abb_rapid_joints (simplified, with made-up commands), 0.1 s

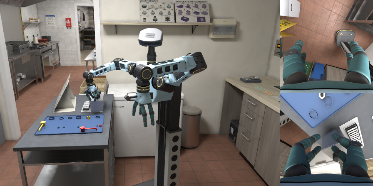R joints 6 89 -18 107 82 -91 71, 351 -476 154, -19 -13 -97, 59 -81 -1, 28, tips 18 -23 131, 19 22 131, -19 22 131, -19 -22 131. L joints 20 129 -21 106 -54 84 -90, 346 479 367, 0 0 -100, 0 -100 0, 112, tips 19 66 131, 19 -66 131, -19 -66 131, -19 66 131. Torso joints 832. Base. Camera 786 1381 820, -40 -86 -31, -91 42 1
T_ROB_R: MoveAbsJ [5.9,89.3,-18.0,106.8,81.9,-91.3,71.3], v10, fine, tool0;
T_ROB_R: g_MoveTo 28.5;
T_ROB_R: Set_thumb [18.4,-22.6,131.1];
T_ROB_R: Set_index [18.6,22.1,131.0];
T_ROB_R: Set_middle [-18.6,22.0,130.8];
T_ROB_R: Set_ring [-18.6,-22.3,130.7];
T_ROB_L: MoveAbsJ [19.8,128.6,-20.6,105.8,-54.2,84.1,-89.9], v10, fine, tool0;
T_ROB_L: g_MoveTo 111.7;
T_ROB_L: Set_thumb [18.6,66.1,131.0];
T_ROB_L: Set_index [18.6,-66.1,131.0];
T_ROB_L: Set_middle [-18.6,-66.1,131.0];
T_ROB_L: Set_ring [-18.6,66.1,131.0];
Set_torso [832.5];
Set_base [0.0,0.0,0.0];

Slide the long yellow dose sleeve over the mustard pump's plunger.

T_ROB_R: MoveAbsJ [15.7,71.3,-23.8,105.4,62.0,-100.0,53.1], v800, fine, tool0;
T_ROB_R: g_MoveTo 28.6;
T_ROB_R: Set_thumb [18.4,-22.1,130.3];
T_ROB_R: Set_index [18.6,22.9,130.6];
T_ROB_R: Set_middle [-18.6,22.2,130.8];
T_ROB_R: Set_ring [-18.6,-22.4,130.8];
T_ROB_L: MoveAbsJ [19.8,128.5,-20.7,105.7,-54.3,84.0,-89.9], v20, fine, tool0;
Set_base [-0.3,-0.1,0.0];
